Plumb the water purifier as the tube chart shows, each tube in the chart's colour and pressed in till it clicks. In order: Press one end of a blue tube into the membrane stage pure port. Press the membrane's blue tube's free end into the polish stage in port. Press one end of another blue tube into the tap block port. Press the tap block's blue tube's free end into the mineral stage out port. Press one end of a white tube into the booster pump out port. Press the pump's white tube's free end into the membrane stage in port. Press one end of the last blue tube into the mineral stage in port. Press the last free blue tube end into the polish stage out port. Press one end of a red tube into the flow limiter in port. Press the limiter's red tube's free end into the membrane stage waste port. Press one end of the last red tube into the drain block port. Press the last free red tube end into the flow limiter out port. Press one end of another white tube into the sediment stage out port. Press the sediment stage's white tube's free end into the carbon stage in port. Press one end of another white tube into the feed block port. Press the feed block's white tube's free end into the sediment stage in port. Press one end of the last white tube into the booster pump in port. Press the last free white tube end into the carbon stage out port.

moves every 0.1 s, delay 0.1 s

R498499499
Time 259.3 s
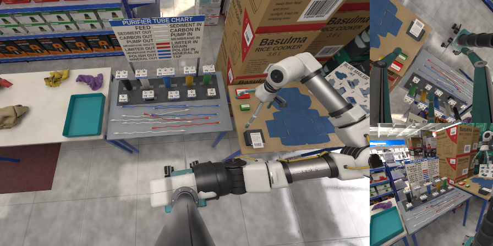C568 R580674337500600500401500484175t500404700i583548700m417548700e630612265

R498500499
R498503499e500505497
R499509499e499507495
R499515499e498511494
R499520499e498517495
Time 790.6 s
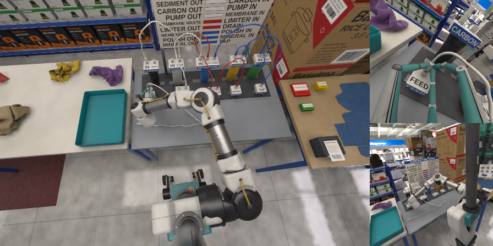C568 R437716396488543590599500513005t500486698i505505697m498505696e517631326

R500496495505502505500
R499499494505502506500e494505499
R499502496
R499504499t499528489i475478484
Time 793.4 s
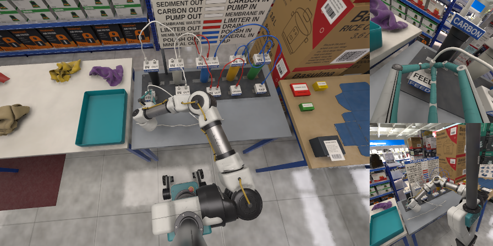C568 R437721395487537592599505512006t500489697i509505698m503506695e514637327

R502503501t500528489i465480481m521480485
R501498501t500523492i471484486m516483490
R501494502t500518494i477487489m510487493
R501492502t500513497i484491493m503491497
Rt500511498i487492495m501492498
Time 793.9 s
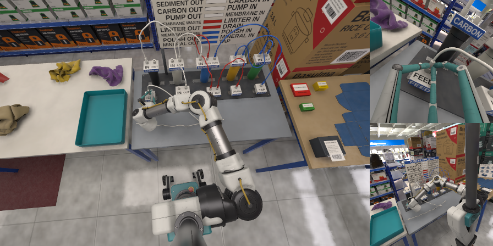C568 R437721394487538592599505512006t500488697i509505698m502506695e515635326

Rt500511497
hold
Rt500512496
hold
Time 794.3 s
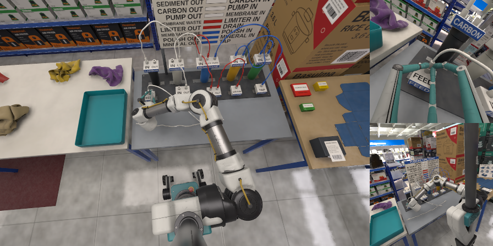C568 R437720393487539591599504512006t500487698i507506698m499506696e516634325

R500499499500500500500m505492497
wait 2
Rt500509497i493494496m501494498
R500499499t500506498i497496498m497497500
hold
Ri499497499m500498500
Rm500498500
Rm499498500
Rt500503499i499498499m500499500
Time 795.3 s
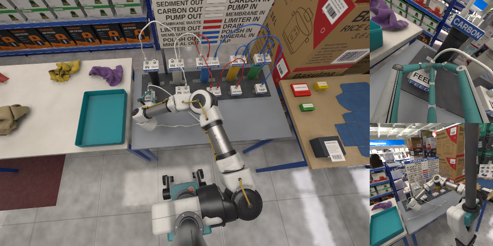C568 R437720393487539591599504512005t500487698i507506698m497505696e515634325

Rt500499500i499500500m499500500
Ri501500500m499501500
Rt500498500i502501500m498501500
Rt500498500i503501500m497501500
Rt500497500i503502500m496502500
Rt500492500i508504501m488505502
Rt500493501i508504502m485506504
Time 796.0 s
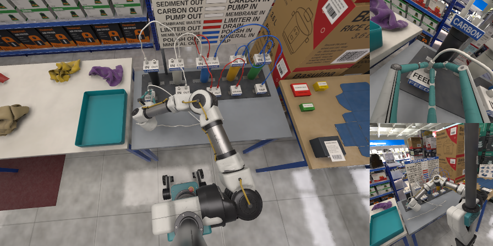C568 R437720393488539591599504512013t500483698i510508698m494507696e515634325

Rt500496501i507503501m487505503
Rm486505504
R501496491501500500500i502500500m486505503
R503489479m485505503
